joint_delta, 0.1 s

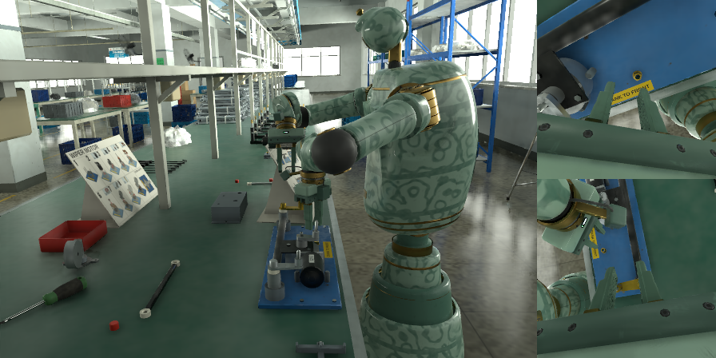R joints 82 19 -74 112 106 -86 23, 396 72 218, -1 54 -84, 100 1 0, 28. L joints 84 51 -100 137 100 -100 81, 319 187 84, 0 1 -100, -61 -80 -1, 33. Torso joints 318. Base. Camera 332 1311 500, 9 -96 -25, -100 -9 -4

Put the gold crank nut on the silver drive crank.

R513520512489534490475500 L480464485489467508601500 B500500500
